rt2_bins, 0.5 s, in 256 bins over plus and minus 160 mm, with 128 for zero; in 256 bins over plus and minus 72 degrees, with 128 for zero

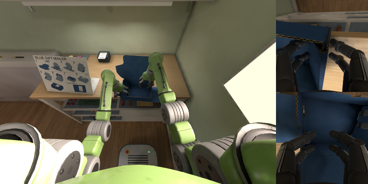R 571 -58 963, 4 18 -98, -1 98 18, 28, tips 18 -20 146, 18 24 146, -18 24 146, -18 -25 146. L 544 128 889, 15 -22 -96, 8 97 -21, 47, tips 18 24 147, 18 -39 146, -18 -37 146, -18 24 146. Base. Head 0 55. Camera 105 0 1540, 57 0 -82, 0 -100 0

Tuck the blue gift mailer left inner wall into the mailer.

0 149 214 140 163 128 122 203 128 128 128 128 127 128 128 126 128 128 130 128 128 128 128 128 128 128 173 128 125 127 128 134 127 128 134 127 128 121 126 128 128 128 128 128
